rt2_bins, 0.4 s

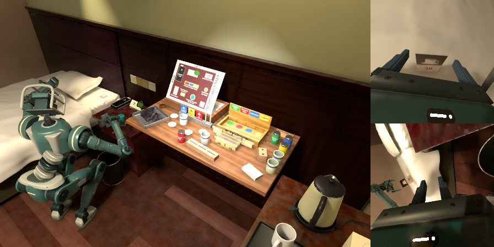R 445 -87 79, 34 76 -55, -21 -51 -83, 30. L 513 572 195, -22 69 -69, 95 30 0, 110. Base. Camera -946 -1268 1239, 78 24 -57, 30 -95 0

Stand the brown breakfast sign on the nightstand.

0 128 128 128 128 128 128 186 126 138 114 129 129 152 1 128 128 128
